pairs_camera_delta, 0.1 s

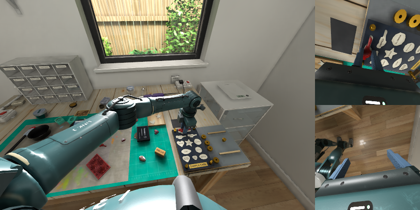R 497 219 261, 0 78 63, 99 -7 9, 110. L 147 135 629, -2 77 64, 18 63 -75, 23. Base. Head 11 40. Camera 549, 0 -77 -64

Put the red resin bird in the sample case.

R: position x=+0 y=+0 z=+0 | L: position x=+2 y=+5 z=+3 grip=-5 | base forward=+0 left=+0 turn_left=+0.0
